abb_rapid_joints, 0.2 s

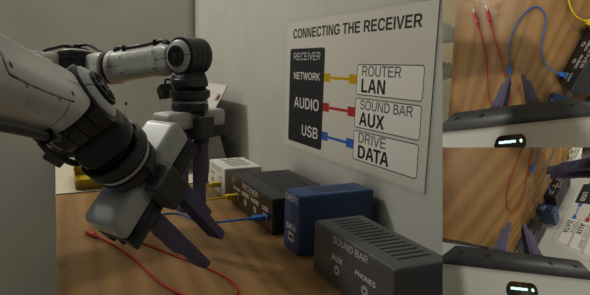R joints 104 69 -118 135 -132 41 -38, 469 -171 113, 59 38 -71, 60 38 70, 30. L joints 83 20 -80 79 82 -96 -5, 521 87 88, 0 1 -100, 90 44 1, 30. Torso joints 308. Camera 302 -718 338, 32 93 -18, 95 -32 0
T_ROB_R: MoveAbsJ [103.8,68.9,-118.2,134.5,-132.4,41.5,-37.7], vmax, fine, tool0;
T_ROB_R: g_MoveTo 29.8;
T_ROB_L: MoveAbsJ [82.8,20.1,-80.1,79.3,81.5,-96.1,-5.4], vmax, fine, tool0;
T_ROB_L: g_MoveTo 29.7;
Set_torso [307.8];

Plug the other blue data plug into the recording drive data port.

T_ROB_R: MoveAbsJ [103.6,68.8,-118.2,134.5,-132.6,41.5,-37.5], vmax, fine, tool0;
T_ROB_L: MoveAbsJ [80.7,18.6,-82.7,81.8,80.3,-93.1,-12.2], vmax, fine, tool0;
Set_torso [308.6];
